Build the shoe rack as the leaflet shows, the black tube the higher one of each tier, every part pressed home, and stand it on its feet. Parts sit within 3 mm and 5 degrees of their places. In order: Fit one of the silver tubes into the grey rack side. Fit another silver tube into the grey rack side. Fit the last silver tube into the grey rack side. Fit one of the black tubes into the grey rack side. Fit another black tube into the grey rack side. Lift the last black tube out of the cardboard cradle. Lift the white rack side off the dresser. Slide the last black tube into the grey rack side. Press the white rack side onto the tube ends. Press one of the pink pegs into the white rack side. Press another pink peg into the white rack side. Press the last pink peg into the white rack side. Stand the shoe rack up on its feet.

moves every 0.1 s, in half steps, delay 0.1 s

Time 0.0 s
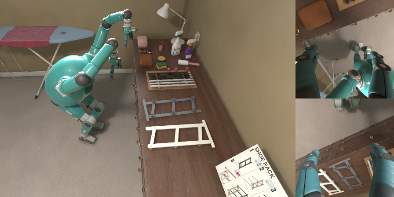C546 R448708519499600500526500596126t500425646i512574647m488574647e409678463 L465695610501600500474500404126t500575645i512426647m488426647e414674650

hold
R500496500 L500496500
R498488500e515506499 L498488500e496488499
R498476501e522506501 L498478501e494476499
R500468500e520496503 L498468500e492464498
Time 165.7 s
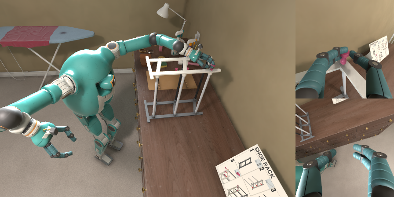C546 R430662343558581505489514402042t500470646i512529646m488529646e348662372 L604653479587522455453506412009t500519645i512500643m488485647e520664568

L505534503
L507536504
L507534504t500499501
L507538504
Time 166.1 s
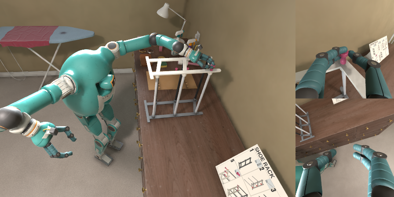C546 R429662343558581505489514402042t500470646i512529646m488529646e348662372 L604654479587522455453506412008t500516645i512498644m488484648e520665568

R504500501 L504502501500500500500t500498501
L504502501503500505500t500497501
Lt500495500
Lt500494499
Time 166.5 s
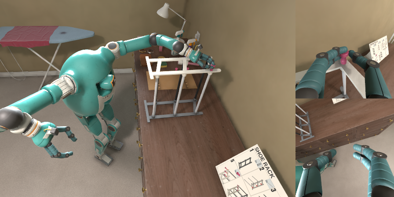C546 R430663343558581505489514402042t500470646i512529646m488529646e349662372 L604654479586523455453506412008t500517647i512498644m488484648e520664568

hold
hold
L503504503501498502500
hold
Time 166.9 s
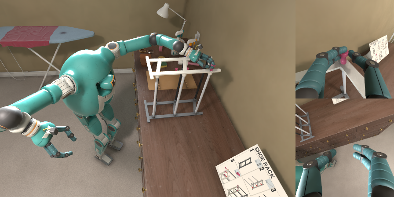C546 R430662343558581505489514402042t500470646i512529646m488529646e348662372 L604654479586524455453506412008t500516647i512498645m488484648e520664568

L502502500
hold
hold
Lt500507499m500493500
Lt500505498m500495499
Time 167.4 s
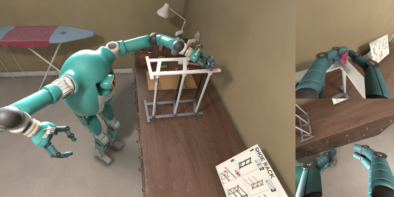C546 R430662343558581505489514402042t500470646i512529646m488529646e348662372 L604654479586524456453506412009t500517647i512498645m488484648e520664568

Lt500505498m500495499
Lt500508499m500494500
Lt500511501m500491501
Lt500512501m500490501
